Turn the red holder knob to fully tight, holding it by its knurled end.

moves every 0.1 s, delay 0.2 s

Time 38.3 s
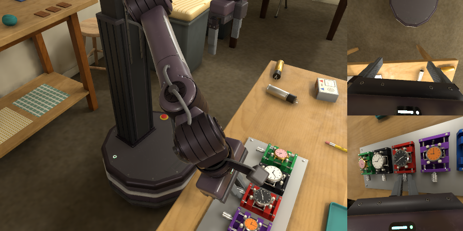C543 R534634335546587516453539421012e484561410 L533598429500600500563500578110e524576513

R499499502488500507500
R500498502484500509500
R501498502483500510500e486516520
R500498501484500510500
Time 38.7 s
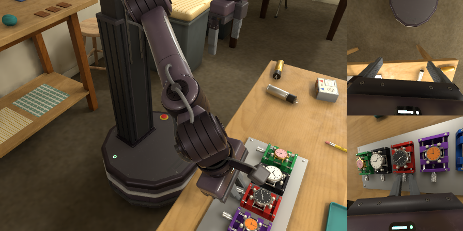C543 R534634335542590510451532419017e484564414 L534598428500600500563500578110e524576513

R499499501484500510500
R500500501483500510500
R501499501483500509500
R500498501484500509500
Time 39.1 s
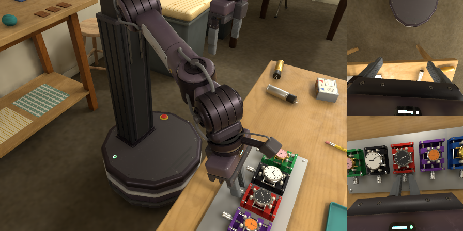C543 R534634335527595486448503414017e476570422 L533598429500600500563500578110e524576513

R500499502484500510500
R500500502484500510483
R499500502487500508500e494500493
R500499501491500505500
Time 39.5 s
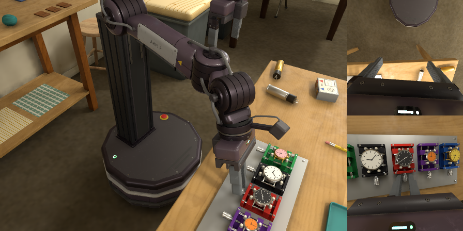C543 R534634335513592463450473417017e467573422 L533598429500600500563500578110e524576513

R500498501498500501500
R500498501505500496500
R500498501512500493500
R500498501515500491500
